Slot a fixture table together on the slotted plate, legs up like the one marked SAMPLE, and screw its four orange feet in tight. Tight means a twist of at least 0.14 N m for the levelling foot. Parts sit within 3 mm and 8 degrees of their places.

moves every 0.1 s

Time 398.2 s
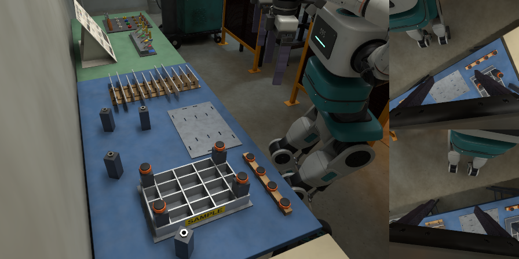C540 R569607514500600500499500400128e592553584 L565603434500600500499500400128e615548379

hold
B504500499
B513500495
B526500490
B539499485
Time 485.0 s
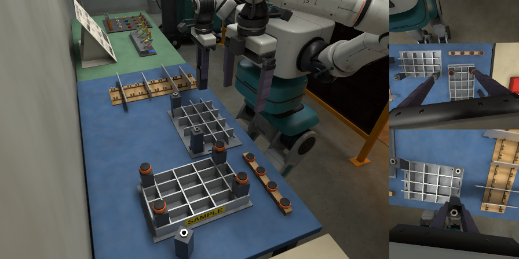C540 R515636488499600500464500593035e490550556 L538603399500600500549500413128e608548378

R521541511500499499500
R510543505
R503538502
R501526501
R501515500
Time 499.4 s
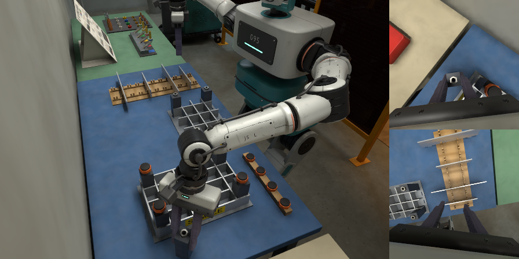C540 R488629531500600500497500600060e503582602 L499661328490596476408500538035e576584368

L500491500
L500476500
L500460500
L500450500
L502448505500499500500e500477505
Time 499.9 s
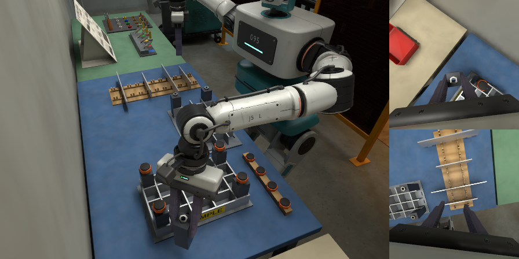C540 R488629531500600500497500600060e503582602 L500643328490596476408500538035e577579369

L505451514500497499500e505473507
L510461526500495500500
L516474538500492500500
L520485545500490499500
L520493549501489499500
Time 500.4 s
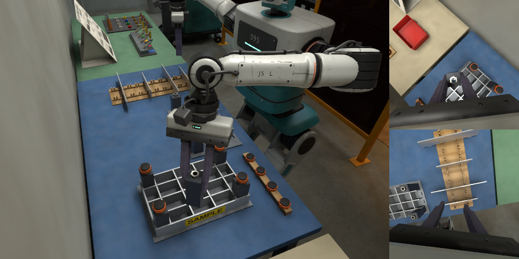C540 R488629531500600500497500600060e503582602 L507627347494596474403501525035e585567370

L520498551501489500500e514488501
L521500551501490500500e512488502
L521500550501489499500e508490503
L521500550501489499500e503491504
L520500551501489499500e501489506
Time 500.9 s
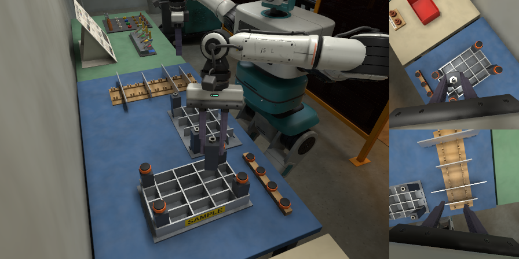C540 R488629531500600500497500600060e503582602 L518627374499596473400500505035e591561371

L521500551501489499500e498488507
L521501551501489500500e496488508
L520500552501489500500e493487511
L521500552501489499500e490486513
L521500551501490499500e488485515
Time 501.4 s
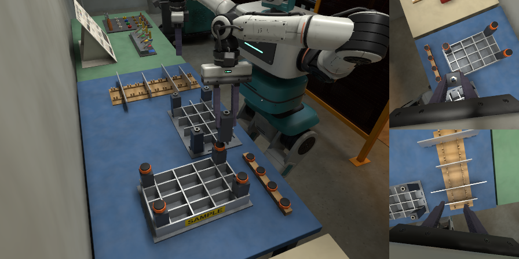C540 R488629531500600500497500600060e502582602 L528627399504596473401500486035e588553377

L520502551501490500500e486485517
L520504552501489500500e484485520
L520510550501489499500e481487522
L519518547501490499500e478490522
L514530536501493500500e475498518
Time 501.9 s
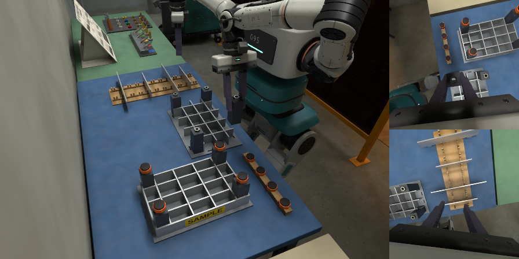C540 R488629531500600500497500600060e502582602 L540633428509596474406500466035e579546388

L508543521501496500500e473507511
L504548510e474514506
L501544504e477516503
L500533501e483513502
L500520501e490508502
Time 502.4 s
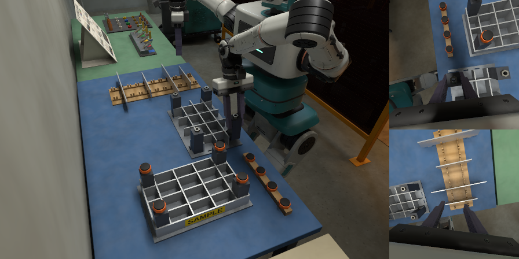C540 R488629531500600500497500600060e503582602 L541654432510596475407501464035e566551392

L500511501
L500506500
hold
hold
hold
L498502501500499500500
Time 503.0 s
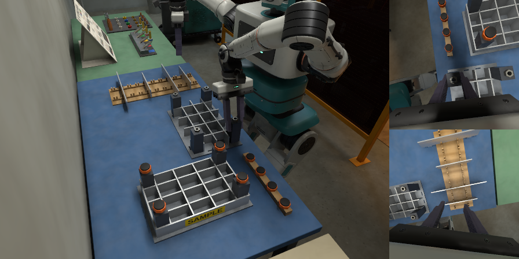C540 R488629531500600500497500600060e503582602 L541658432510596476407500464035e564553392

L496504501
L496503501
L496502501500500501500
L498503501
L500503501
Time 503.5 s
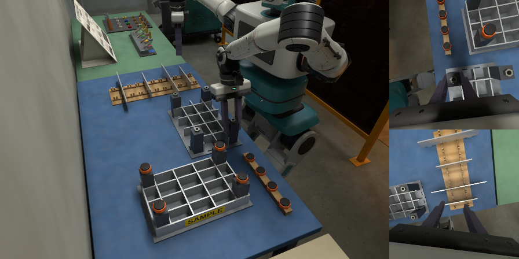C540 R488629531500600500497500600060e503582602 L539660433510597476407500463035e562554393

L500502500
hold
hold
R500500500500500500464 L500502500500500500513
hold
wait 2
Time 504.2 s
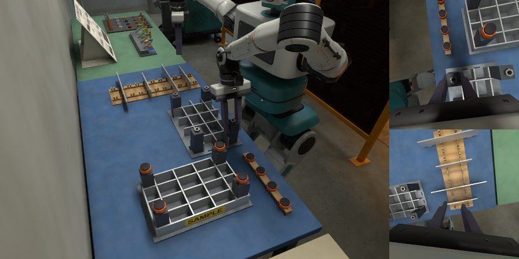C540 R488629531500600500497500600033e503582602 L539660433509597476407500463035e562554393

hold
hold
hold
hold
R500495501500497500500 L500493500
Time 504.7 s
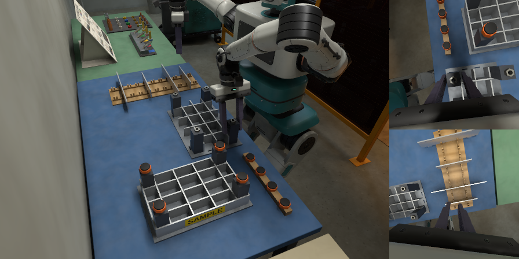C540 R488629531500600500496500600024e503582602 L539660433510597476407500463048e562555393

R500486502500492500500 L500479500
R500491505500481502500 L501468495501497500500
R501508508500467503500 L503462487502491500500e532485486
R502521511499458503500 L504464477503484501500
R502526512498455503500 L506472467504477502500
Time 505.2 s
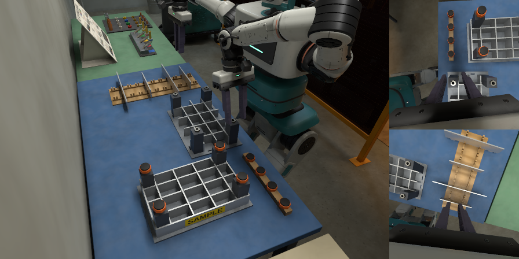C540 R489630535497600498452500588024e505588605 L540644427511597480413500451048e576549386

R502527511498455504500 L507480460504471503500
R502527510497455504500 L507485457504469504500
R502528510497454502500 L506487456504469505500
R503528511497454501500 L506488455503469505500e545522478
R504528511497455501500e528523509 L505489454502469505500e541525481
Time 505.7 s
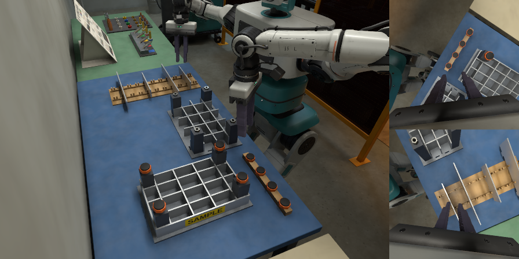C540 R490647541499599487401500511024e518608612 L544634401509600497459501409048e603557371

R504530511496455501500e529513509 L505488454501469505500e537528484
R504532510497463500500 L505489457500471505500
R502534506498477500500 L504491463500475505500
R501529502499489500500 L502494474499482503500
R500520501 L501498487499492501500
